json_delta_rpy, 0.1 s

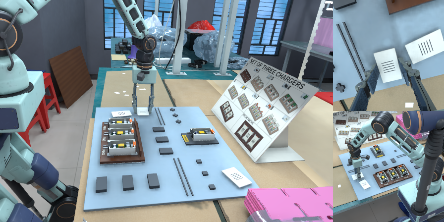R 456 289 31, 0 0 -100, -100 6 0, 49. Base. Camera 290 -722 489, 24 88 -41, 97 -23 8

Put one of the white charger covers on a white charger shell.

{"arm": {"position": {"x": -0.6, "y": -0.8, "z": 9.0}, "grip": 0.30}}
